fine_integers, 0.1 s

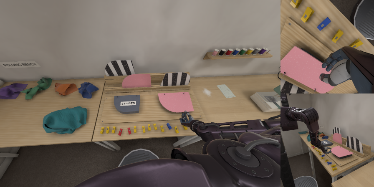R 320 -364 94, 97 -16 -19, -17 14 -98, 12, tips 12 27 104, 20 52 105, 5 52 105, -9 34 56, -18 33 50. Base. Head -12 53. Camera 122 -19 673, 59 -12 -80, -21 -98 0
31972,-36413,9407,-11612,15259,-11509,1249,1227,2665,10408,2001,5165,10501,509,5185,10493,-850,3424,5552,-1768,3303,5021,0,0,0,-2085,9299

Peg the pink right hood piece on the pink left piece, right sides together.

32492,-35843,9576,-11223,15517,-11469,2433,1227,1765,10408,2001,6065,10500,509,6085,10493,-853,3423,5549,-1825,3307,4958,2,-12,0,-2059,9300
